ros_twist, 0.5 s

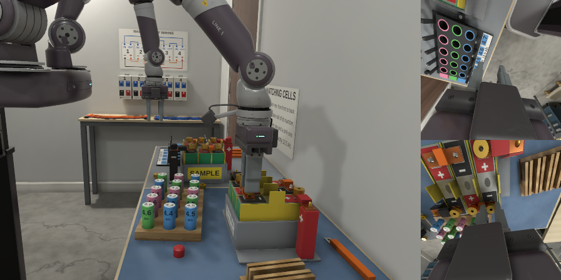R 539 -334 135, 0 0 -100, -2 -100 0, 19. L 337 270 179, 0 0 -100, -99 -12 0, 34. Base. Camera 364 -890 349, 16 96 -21, 99 -15 3

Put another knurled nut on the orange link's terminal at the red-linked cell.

right_twist: {linear: {x: 0.000, y: -0.001, z: 0.000}, angular: {x: 0.02, y: 0.01, z: -2.13}}
right_gripper: {position: 0.000}
left_twist: {linear: {x: 0.000, y: 0.000, z: 0.000}, angular: {x: 0.00, y: 0.00, z: 0.00}}
left_gripper: {position: 0.034}
cmd_vel: {linear: {x: 0.000, y: 0.000}, angular: {z: 0.000}}
